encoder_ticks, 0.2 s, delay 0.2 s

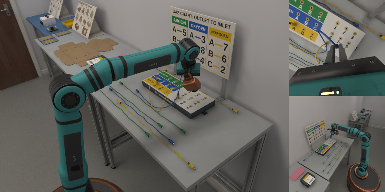R joints 7 4 88 14 76 128, 750 -28 1038, 22 20 -95, 69 -72 1, 13. Base. Camera 20 -823 1717, 41 71 -57, 83 -55 -8
2123,2099,3045,2202,2917,3502,13,0,0,2048

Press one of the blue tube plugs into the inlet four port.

2099,2060,3188,2330,2654,3558,0,0,0,2048
